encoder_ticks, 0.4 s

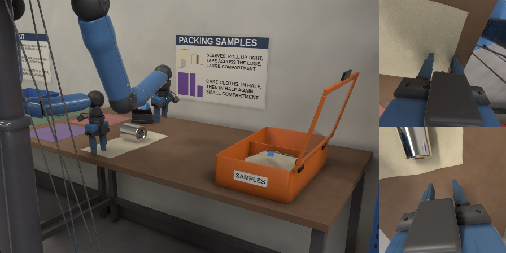R joints -9 18 90 12 -94 -80, 582 -90 127, 20 23 -95, 98 -1 21, 45. L joints -33 -10 105 0 -95 -59, 325 56 14, 0 0 -100, -100 3 0, 44. Torso joints 766. Base. Camera -782 -1145 560, 81 53 -27, 55 -84 0
1944,2256,3068,2179,981,1142,45,1670,1934,3243,2046,967,1382,44,766,0,0,2048

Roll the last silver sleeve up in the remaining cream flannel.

1944,2256,3068,2179,981,1143,45,1676,1941,3234,2045,969,1376,44,766,0,0,2048
